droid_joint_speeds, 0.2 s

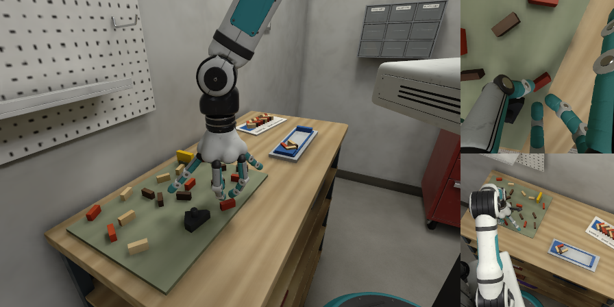R joints -75 48 101 0 32 -117, 200 515 883, 0 -1 -100, -98 -21 0, 23, tips 0 -19 147, 111 -36 131, 11 16 146, -11 16 147, -111 -36 131. Torso joints 785. Base. Camera -266 585 1207, 88 -16 -45, -20 -98 -3

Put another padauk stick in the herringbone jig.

[-0.08, 0.10, -0.08, -0.05, -0.03, -0.05, 0.86, 0.000, 0.000, 0.000, 0.000, 0.000, 0.000, 0.000, 0.000, 0.000, 0.000, 0.000, 0.000, 0.000, 0.000, 0.000, 0.000, 0.000, 0.000, 0.00]
